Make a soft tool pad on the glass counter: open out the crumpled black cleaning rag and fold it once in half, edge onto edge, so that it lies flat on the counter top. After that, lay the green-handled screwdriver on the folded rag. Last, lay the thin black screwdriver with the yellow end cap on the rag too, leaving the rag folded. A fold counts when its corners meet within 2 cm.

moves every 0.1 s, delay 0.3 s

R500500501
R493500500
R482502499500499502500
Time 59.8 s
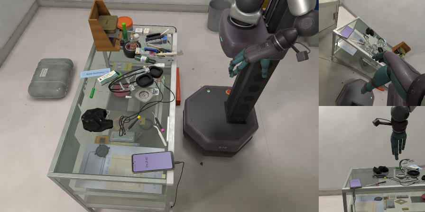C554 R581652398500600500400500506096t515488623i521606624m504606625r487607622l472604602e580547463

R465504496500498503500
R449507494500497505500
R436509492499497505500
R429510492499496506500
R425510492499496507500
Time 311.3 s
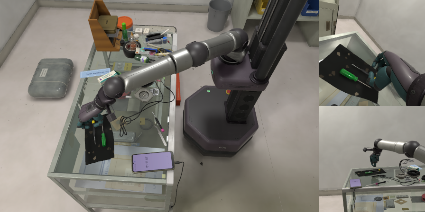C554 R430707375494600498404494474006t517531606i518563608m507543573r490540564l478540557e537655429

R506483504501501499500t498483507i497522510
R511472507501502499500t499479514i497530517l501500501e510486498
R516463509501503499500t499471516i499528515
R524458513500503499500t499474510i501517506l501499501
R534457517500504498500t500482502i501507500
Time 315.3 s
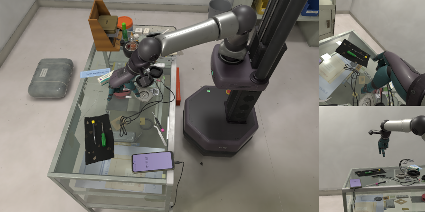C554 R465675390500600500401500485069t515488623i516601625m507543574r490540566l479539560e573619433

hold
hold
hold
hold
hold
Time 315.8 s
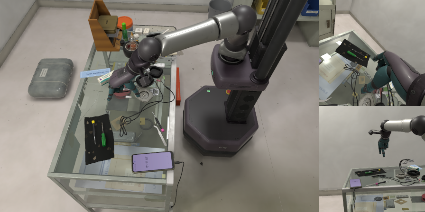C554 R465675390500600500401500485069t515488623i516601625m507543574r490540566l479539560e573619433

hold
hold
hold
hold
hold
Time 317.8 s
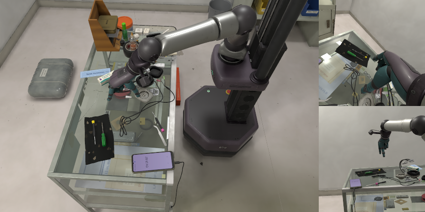C554 R465675390500600500401500485069t515488623i516601625m507543574r490540566l479539560e573619433

hold
hold
hold
hold
hold
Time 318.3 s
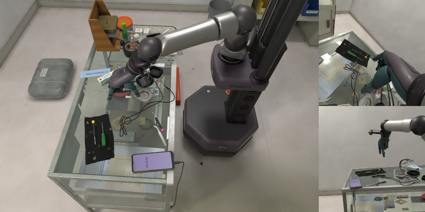C554 R465675390500600500401500485069t515488623i516601625m507543574r490540566l479539560e573619433

hold
hold
hold
hold
hold
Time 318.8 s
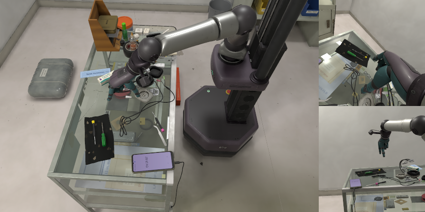C554 R465675390500600500401500485069t515488623i516601625m507543574r490540566l479539560e573619433

hold
hold
hold
hold
hold
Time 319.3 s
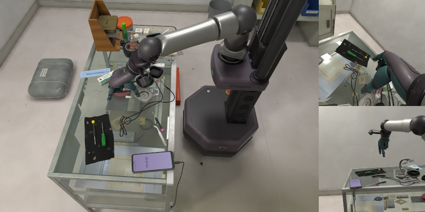C554 R465675390500600500401500485069t515488623i516601625m507543574r490540566l479539560e573619433

hold
hold
hold
hold
hold
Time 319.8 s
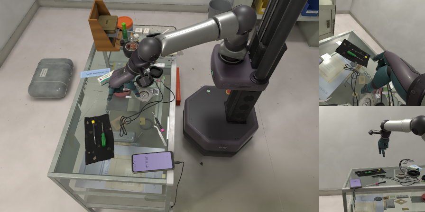C554 R465675390500600500401500485069t515488623i516601625m507543574r490540566l479539560e573619433

hold
hold
hold
hold
hold
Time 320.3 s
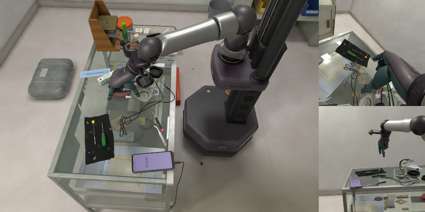C554 R465675390500600500401500485069t515488623i516601625m507543574r490540566l479539560e573619433

hold
hold
hold
hold
hold
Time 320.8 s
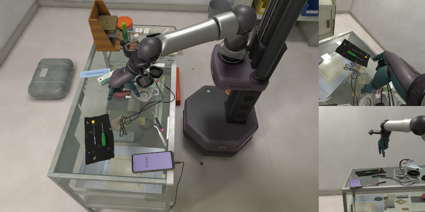C554 R465675390500600500401500485069t515488623i516601625m507543574r490540566l479539560e573619433

hold
hold
hold
hold
hold
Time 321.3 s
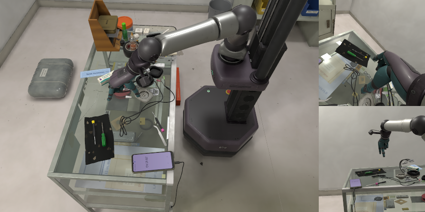C554 R465675390500600500401500485069t515488623i516601625m507543574r490540566l479539560e573619433

hold
hold
hold
hold
hold
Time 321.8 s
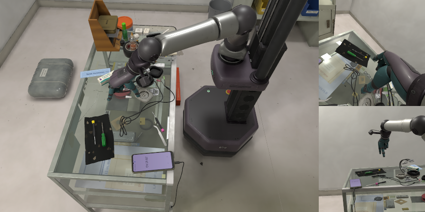C554 R465675390500600500401500485069t515488623i516601625m507543574r490540566l479539560e573619433

hold
hold
hold
hold
hold
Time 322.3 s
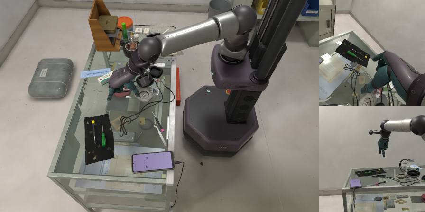C554 R465675390500600500401500485069t515488623i516601625m507543574r490540566l479539560e573619433

hold
hold
hold
hold
hold
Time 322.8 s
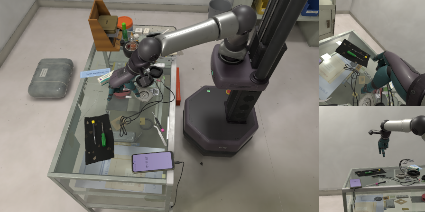C554 R465675390500600500401500485069t515488623i516601625m507543574r490540566l479539560e573619433

hold
hold
hold
hold
hold
